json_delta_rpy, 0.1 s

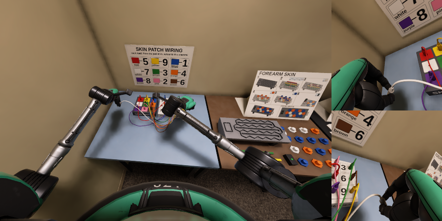R 490 -101 148, 18 -15 -97, 76 -60 24, 0, tips 14 36 124, 16 58 125, 6 44 65, -10 42 58, -21 41 53. L 538 274 148, 14 5 -99, -95 -27 -14, 1, tips 14 -35 125, 16 -57 126, 6 -45 65, -10 -42 58, -21 -41 53. Base. Head 0 49. Camera 89 0 619, 64 0 -77, 0 -100 0

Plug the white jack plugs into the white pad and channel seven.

{"right": {"position": {"x": 9.0, "y": 11.1, "z": 6.1}, "rotation": {"roll": 5.3, "pitch": -3.2, "yaw": -3.1}, "thumb": {"thumb_x": 0.4, "thumb_y": 1.1, "thumb_z": -0.5}, "index": {"index_x": 0.5, "index_y": -1.0, "index_z": -0.5}, "middle": {"middle_x": 0.0, "middle_y": 0.5, "middle_z": -1.6}, "little": {"little_x": -0.1, "little_y": 0.0, "little_z": -0.9}}, "left": {"position": {"x": 11.6, "y": -7.3, "z": 6.2}, "rotation": {"roll": -5.9, "pitch": -1.1, "yaw": 1.7}, "grip": 0.00}}
